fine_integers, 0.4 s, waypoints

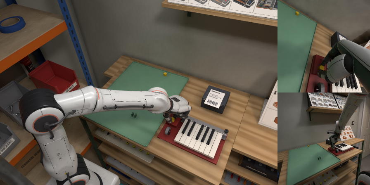R 532 -231 936, -1 1 -100, 94 -33 -1, 5, tips 22 47 176, 22 83 178, 10 64 90, -14 61 80, -31 59 72. Base. Camera -86 -450 1801, 58 38 -71, 47 -88 -9
53190,-23099,93607,-25524,-18170,28,479,2196,4706,17643,2234,8275,17823,962,6356,8952,-1401,6088,7961,-3103,5948,7249,0,0,0

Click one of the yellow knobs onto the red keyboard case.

53115,-23021,93833,-25478,-18162,97,0,2263,6221,17243,2528,6706,17340,951,6293,8996,-1418,6125,7924,-3009,5865,7285,7,-14,-4
